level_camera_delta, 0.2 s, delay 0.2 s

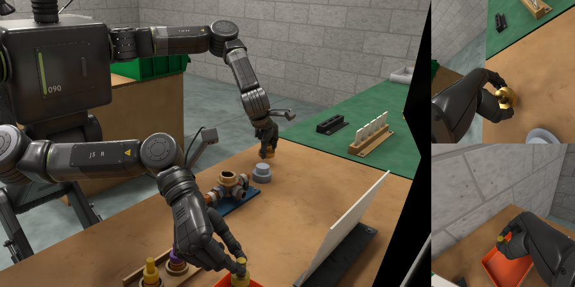R 47 412 467, 73 67 -14, -18 0 -98, 2, tips 15 36 123, 16 59 125, 6 46 62, -10 42 56, -22 42 51. L 182 516 1114, 0 100 1, -46 0 -89, 46, tips 15 -13 124, 23 -74 125, 6 -75 126, -10 -43 56, -22 -42 51. Base. Camera 563, 1 40 91, 100 -2 0

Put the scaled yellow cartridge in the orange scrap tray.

R500524493500502499498t506529487i505469484m500500500r499501500l500500500 L500499500500500500485t502472494i499513497m500514495r500500500l501501500 B500500500
